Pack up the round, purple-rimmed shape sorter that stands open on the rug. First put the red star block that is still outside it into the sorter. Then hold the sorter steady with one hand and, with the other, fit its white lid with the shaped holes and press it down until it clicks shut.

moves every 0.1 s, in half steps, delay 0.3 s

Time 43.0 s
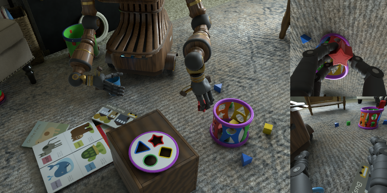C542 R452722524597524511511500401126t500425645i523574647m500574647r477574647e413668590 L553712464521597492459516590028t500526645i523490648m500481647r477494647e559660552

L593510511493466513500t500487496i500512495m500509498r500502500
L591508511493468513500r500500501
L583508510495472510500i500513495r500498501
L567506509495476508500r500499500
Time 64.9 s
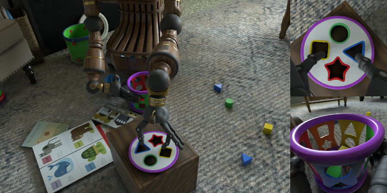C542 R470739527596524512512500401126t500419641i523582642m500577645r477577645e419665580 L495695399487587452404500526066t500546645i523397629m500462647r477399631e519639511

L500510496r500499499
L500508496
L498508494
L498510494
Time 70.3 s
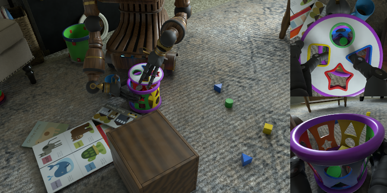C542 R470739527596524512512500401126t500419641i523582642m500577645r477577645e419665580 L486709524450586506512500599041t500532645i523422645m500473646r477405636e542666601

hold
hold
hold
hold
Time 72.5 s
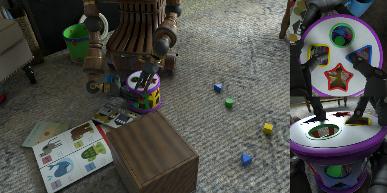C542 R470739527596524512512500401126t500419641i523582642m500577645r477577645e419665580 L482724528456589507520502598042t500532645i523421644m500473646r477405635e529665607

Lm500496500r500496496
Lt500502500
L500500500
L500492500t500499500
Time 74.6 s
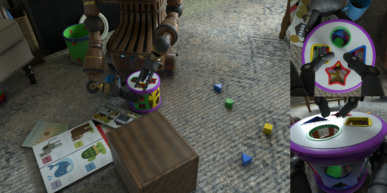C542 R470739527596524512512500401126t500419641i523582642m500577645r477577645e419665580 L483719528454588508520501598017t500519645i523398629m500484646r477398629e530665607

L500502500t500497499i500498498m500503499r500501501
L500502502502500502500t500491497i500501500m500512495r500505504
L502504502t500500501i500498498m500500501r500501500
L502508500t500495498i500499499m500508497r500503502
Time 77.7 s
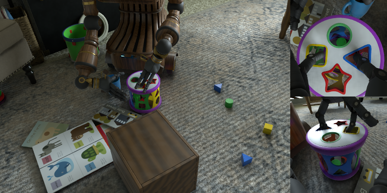C542 R457727525596524512512500401126t500398625i523602629m500602629r477601629e416667588 L482726529450587499520512597062t500541645i523400631m500461647r477397629e532663612

R496498498
hold
hold
Lt500496500i500498498m500504500
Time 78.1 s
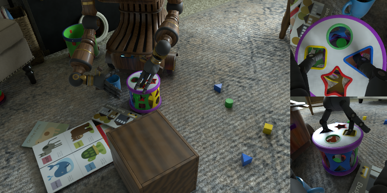C542 R452722524596524512512500401126t500398625i523602629m500602629r477603628e413668590 L481727529450587499520512597062t500541645i523400631m500461647r477397629e531663611

R500504500 Lt500488500m500512500
Lm500512500
Lt500499500m500502500
Lt500496499i500498498m500507499r500501501
L500502500t500493498i500501501m500512497r500504504
L500500500t500489497i500505504m500517495r500508507
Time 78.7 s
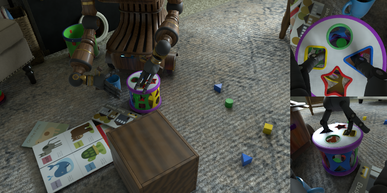C542 R452722524596524512512500401126t500398625i523602629m500602629r477603628e413668590 L481727529450587499520512597047t500533645i523400632m500469647r477397629e531663611

L500486500t500491498i500506505m500514496
L500470498t500489498i500507505m500515496r500507505
L500458500r500508506
L502452500t500489498i500504503
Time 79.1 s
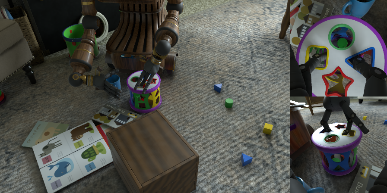C542 R452723524596524512512500401126t500398625i523602629m500602629r477603628e413668590 L481726529450587500520512597037t500529644i523404635m500475646r477401633e531663611

L502458500t500491499i500505503m500512497r500507505
L500470500t500493499m500510497
L500486500t500494499i500502501m500509498
Lt500496499i500503501m500507498
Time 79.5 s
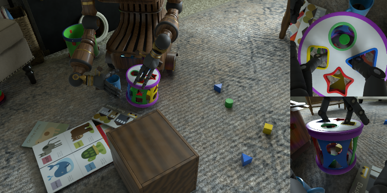C542 R452722524596524512512500401126t500398625i523602629m500602629r477603628e413668590 L482717529450587499520512597032t500527644i523409639m500476646r477405636e531663613

L500500498t500497500m500505499r500505504
Lt500498500i500502501m500504499r500504502
Lm500503499r500501501
Li500497498m500503499r500500499
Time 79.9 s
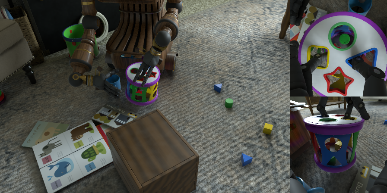C542 R452722524596524512512500401126t500398625i523602629m500602629r477603628e413668590 L482714529450587499520512597034t500527644i523414641m500476646r477406636e530663613

Lt500497500i500496497m500502499r500498498
Li500495497r500498498
Li500495497m500503499r500497498
hold
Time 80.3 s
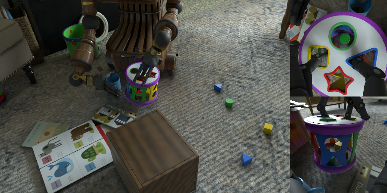C542 R452722524596524512512500401126t500398625i523602629m500602629r477603628e413668590 L481714529450587499520512597036t500528645i523414641m500475647r477407637e530663613

hold
hold
Lt500498499i500498499m500503499r500499499
Li500498498r500499499
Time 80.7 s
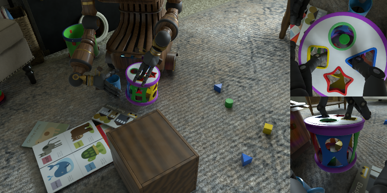C542 R452722524596524512512500401126t500398625i523602629m500602629r477603628e413668590 L481714529450587499520512597036t500528645i523409638m500474647r477405635e530663613

Lt500499499i500497498
Lt500498500r500498498
Lt500497500i500499500m500506499r500498498
Lt500495499i500504503m500508498r500499500
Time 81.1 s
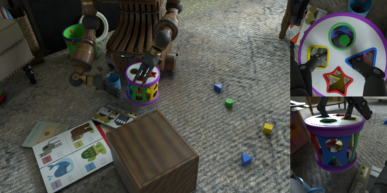C542 R452722524596524512512500401126t500398625i523602629m500602629r477603628e413668590 L481714529450587499520512597037t500528645i523408637m500474647r477405635e530663613

Lr500501501
Lt500496499i500503502m500505498
Lt500498500i500502501m500504499
Lt500499500i500501500m500502499r500500499
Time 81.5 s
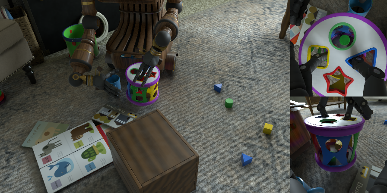C542 R452722524596524512512500401126t500398625i523602629m500602629r477603628e413668590 L481714529450587499520512597036t500528645i523407637m500475647r477405636e530663613

Li500499499r500499499
Li500497498r500498498
Li500496497
Lt500497500i500498499m500505499
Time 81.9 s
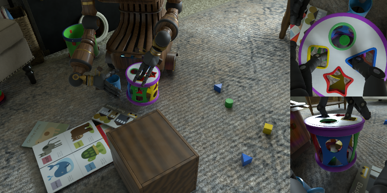C542 R452722524596524512512500401126t500398625i523602629m500602629r477603628e413668590 L481714529450587499520512597037t500528645i523411639m500474647r477405636e530663613

L512500493500496500500t500497499r500498498
L527498484500490500500i500501501
L546496473500484500500i500502501m500504499
L563496461500478500500t500498500m500503499
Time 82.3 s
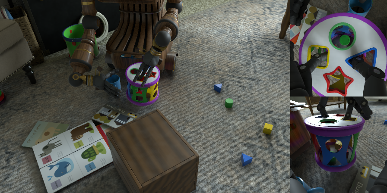C542 R452722524596524512512500401126t500398625i523602629m500602629r477603628e413668590 L482714529450587499519512597037t500528645i523407637m500474647r477406636e530663613

L575496452500474500500i500499499r500496497
L583496450500472500500
L586496448498470502500i500497498m500503499
L588496445498470502500
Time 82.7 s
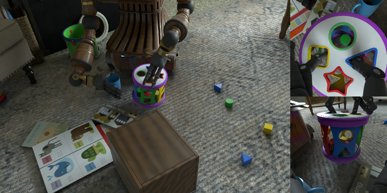C542 R452722524596524512512500401126t500398625i523602629m500602629r477603628e413668590 L493713522451587492506512599037t500528645i523409638m500474647r477407637e546663608

L586496446500470500500t500499499i500498499m500502499r500498498
L586496448500470500500i500498499r500498498
L586496448498470500500i500498499
L586496446498470498500t500497500m500504499
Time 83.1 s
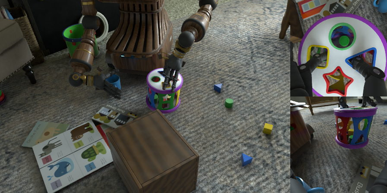C542 R452722524596524512512500401126t500398625i523602629m500602629r477603628e413668590 L510712511453587483486512598037t500528645i523406636m500474647r477404635e575654598

L586498446500470498500t500494499i500501501m500508498r500498499
L586500446500470500500t500493499i500503502m500510497r500501501
L586500446498470500500t500495499i500504503m500509498r500503502
L586502448498470500500i500504503m500507498r500504503
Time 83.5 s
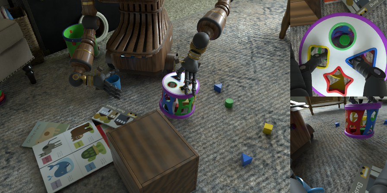C542 R452722524596524512512500401126t500398625i523602629m500602629r477603628e413668590 L531711498459587472462512592037t500528645i523403635m500474647r477405636e594640587

L586504448500470500500t500497500i500503502m500505499r500503502
L586504446500470498500t500498500i500501500m500504499r500502501
L586502446498470498500i500497498m500503499r500500499
L586502446498470500500t500498499i500498498m500502499
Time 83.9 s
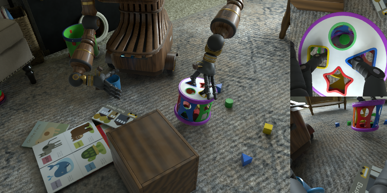C542 R452722524596524512512500401126t500398625i523602629m500602629r477603628e413668590 L551711486466587463442512581035t500527645i523407637m500475647r477406636e605627578

L586502444500470500500i500497498
L586504446500470498500t500499500i500497498r500499499
L575510454500474498500t500498500m500504499r500498499
L557520464500480500500t500496499i500499499m500507498r500500501
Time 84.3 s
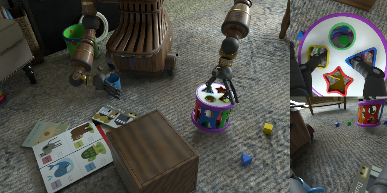C542 R452722524596524512512500401126t500398625i523602629m500602629r477603628e413668590 L570712474476587457425512565037t500528645i523407637m500474647r477405635e607622572

L536536477498488500500r500503503
L517552489498494498500m500506499r500506504
L504552498i500503502r500502501
L500540500t500497500i500504503m500505499r500501501
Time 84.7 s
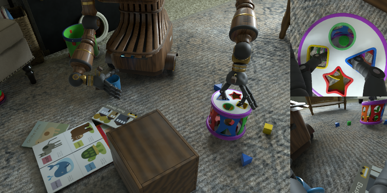C542 R452723524596524512512500401126t500398625i523602629m500602629r477603628e413668590 L585715465483587453415511551036t500528645i523404635m500474646r477403634e605626568

L500528500t500498500m500504499r500503502
L500524500500500500500i500501501m500503499r500502502
L498518502t500499500i500499499r500499499
Li500497497m500502500
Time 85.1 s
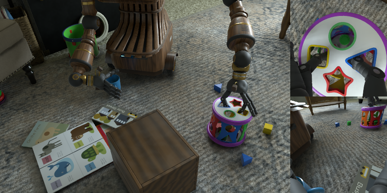C542 R452723524596524512512500401126t500398625i523602629m500602629r477603628e413668590 L586724464485587453414512550036t500528645i523406636m500474647r477405636e598636569

Li500496497m500501500r500498499
L502506502i500495497r500498498
L502508502
Lt500499500i500501501r500500501
